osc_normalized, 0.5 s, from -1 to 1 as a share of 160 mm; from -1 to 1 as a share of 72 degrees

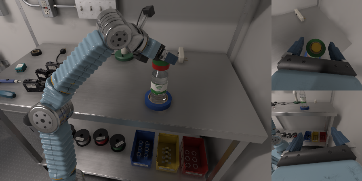R 242 -292 971, 65 73 -21, 76 -63 17, 94. L 510 224 1115, 81 4 -58, 6 -100 0, 83. Camera 156 -131 1382, 42 63 -65, 82 -57 -3

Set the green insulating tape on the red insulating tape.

[0.000, 0.000, 0.000, 0.000, 0.000, 0.000, -1.00, -0.229, -0.011, 0.008, 0.000, 0.000, 0.000, -0.76]
